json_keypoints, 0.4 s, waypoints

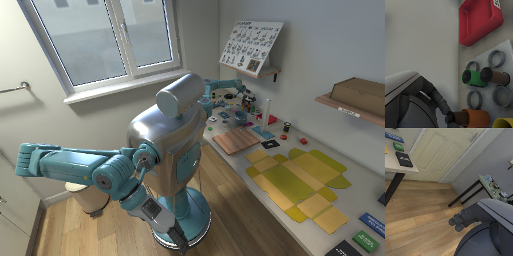R 382 -385 1042, 0 0 -100, 100 0 0, 96, tips 15 -12 123, 21 106 124, 4 106 125. L 180 848 825, -11 42 -90, -97 -25 0, 8, tips 18 -31 107, 18 -62 108, 7 -45 63. Base. Camera 607 -516 1541, -50 65 -57, 82 56 -9
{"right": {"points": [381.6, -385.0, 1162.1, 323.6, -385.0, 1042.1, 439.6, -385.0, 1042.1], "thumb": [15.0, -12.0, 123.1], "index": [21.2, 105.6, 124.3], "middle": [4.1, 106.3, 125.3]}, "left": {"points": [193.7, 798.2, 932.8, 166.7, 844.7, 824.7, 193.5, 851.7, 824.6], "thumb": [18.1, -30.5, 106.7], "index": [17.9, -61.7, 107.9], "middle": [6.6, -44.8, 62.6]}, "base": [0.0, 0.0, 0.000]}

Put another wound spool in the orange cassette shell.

{"right": {"points": [381.7, -385.0, 1162.0, 323.7, -384.9, 1042.0, 439.7, -384.9, 1042.0]}, "left": {"points": [194.6, 798.8, 917.2, 171.3, 846.2, 809.0, 190.7, 851.3, 808.9], "thumb": [18.2, -33.8, 104.4], "index": [19.0, -56.6, 105.9], "middle": [6.6, -44.8, 62.4]}, "base": [-0.2, 0.0, 0.000]}
